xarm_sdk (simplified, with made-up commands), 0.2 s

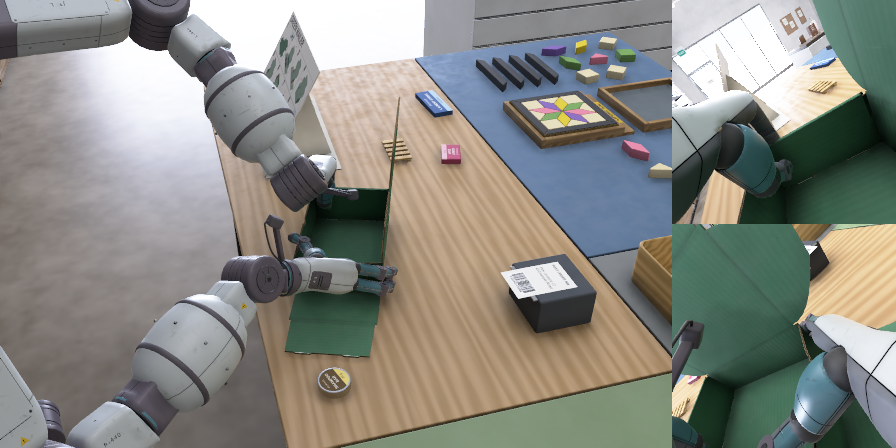R 725 -78 57, 51 77 -38, 76 -61 -24, 119, tips 28 -42 132, 30 159 132, 6 157 134. L 770 122 54, 19 31 -93, -43 -82 -37, 0, tips 22 -53 149, 24 -77 155, 8 -56 78. Base. Camera 302 -1141 941, 29 76 -58, 92 -38 -4
right.set_servo_cartesian([724.6, -77.8, 56.7, -148.0, -63.4, 21.8])
right.set_gripper_position(850)
right.move_thumb(28.3, -42.3, 131.9)
right.move_index(30.0, 158.8, 132.1)
right.move_middle(5.5, 157.0, 134.3)
left.set_servo_cartesian([770.2, 122.2, 54.3, -158.6, -1.1, -28.1])
left.set_gripper_position(0)
left.move_thumb(22.2, -53.1, 148.9)
left.move_index(23.6, -76.7, 154.6)
left.move_middle(8.5, -56.0, 77.8)
base.move(0.0, 0.0, 0.0)

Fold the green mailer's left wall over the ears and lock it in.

right.set_servo_cartesian([726.5, -76.6, 48.1, -149.7, -65.0, 23.1])
right.move_thumb(21.5, -41.3, 132.3)
right.move_index(29.9, 157.3, 133.3)
right.move_middle(5.5, 156.8, 134.5)
left.set_servo_cartesian([770.6, 123.9, 38.9, -159.2, -0.7, -28.3])
left.move_thumb(23.2, -53.1, 148.9)
left.move_index(25.6, -61.7, 149.6)
left.move_middle(8.4, -55.9, 78.9)
